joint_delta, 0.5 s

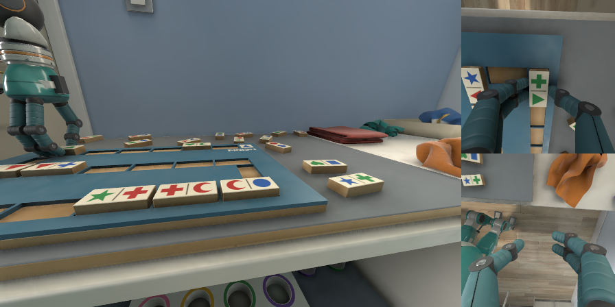R joints 126 120 -66 125 -60 107 -73, 335 -388 217, -1 0 -100, 37 -93 0, 44, tips 0 -31 146, 12 30 146, -12 30 147. L joints 122 105 -96 114 -79 76 47, 453 390 47, 1 -2 -100, 97 24 0, 28, tips 0 24 146, 12 -22 147, -12 -21 147. Torso joints 321. Base. Head 6 17. Camera 180 9 127, 95 10 -30, 10 -99 0

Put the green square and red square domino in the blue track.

R500499500500500500500501t500500500i500501500m500500500 L512489520449521538534516t500508500i500492500m500490500 E500500
